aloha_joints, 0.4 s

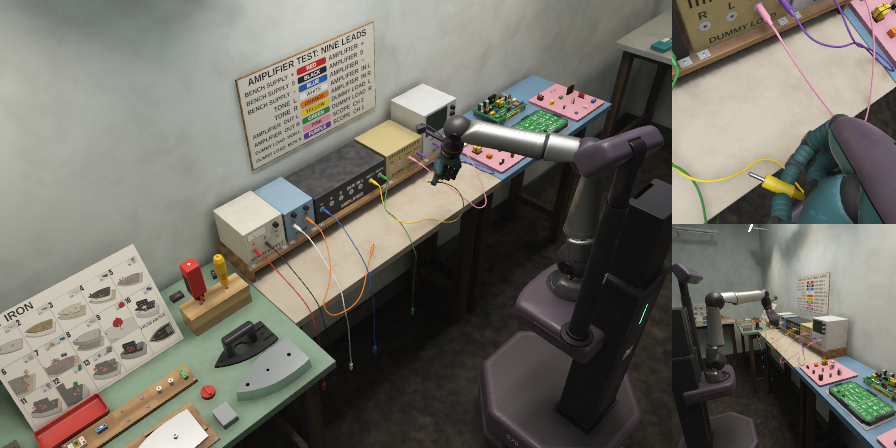R joints 2 7 29 80 -16 83 93, 478 171 974, -1 45 -89, 47 -78 -41, 0, tips 18 34 106, 19 55 107, 6 45 63, -10 43 56, -22 42 51. Torso joints 417. Base. Camera -496 1310 2113, 60 -46 -65, -65 -76 -6
[0.026, 0.122, 0.508, 1.399, -0.284, 1.440, 1.628, 0.00, 0.018, 0.034, 0.106, 0.019, 0.055, 0.107, 0.006, 0.045, 0.063, -0.010, 0.043, 0.056, -0.022, 0.042, 0.051, 0.417, 0.000, 0.000, 0.000]

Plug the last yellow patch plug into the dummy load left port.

[-0.005, 0.253, 0.517, 1.325, -0.539, 1.488, 1.935, 0.00, 0.019, 0.040, 0.104, 0.020, 0.049, 0.104, 0.006, 0.045, 0.063, -0.010, 0.043, 0.056, -0.021, 0.042, 0.051, 0.416, 0.000, 0.000, 0.000]
